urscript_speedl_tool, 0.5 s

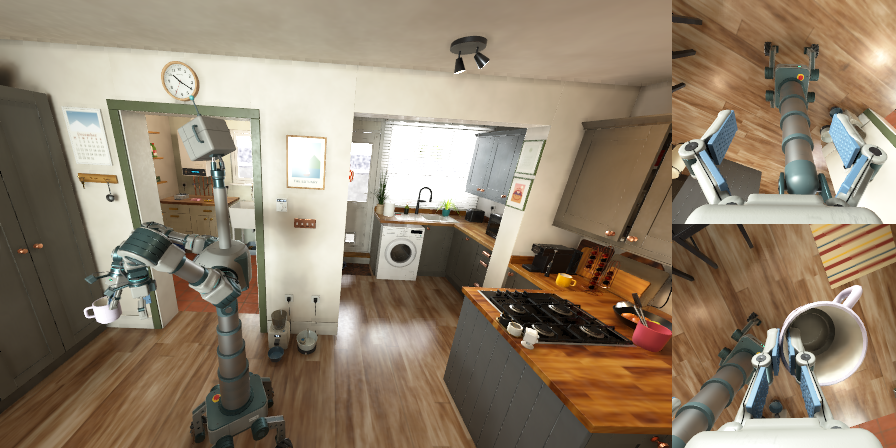R -903 684 846, -12 92 -36, -94 1 34, 8. L -738 679 817, 0 100 0, -51 0 86, 96. Base. Camera 941, 2 30 95, 100 -6 0

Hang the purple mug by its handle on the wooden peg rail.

speedl(in_tool([0.000, 0.000, 0.000, 0.00, 0.00, 0.00]), a=5) # right
rq_move(255) # right
speedl(in_tool([-0.001, 0.000, 0.000, 0.00, 0.00, 0.00]), a=5) # left
rq_move(0) # left
set_base([0.278, -0.136, -0.257])
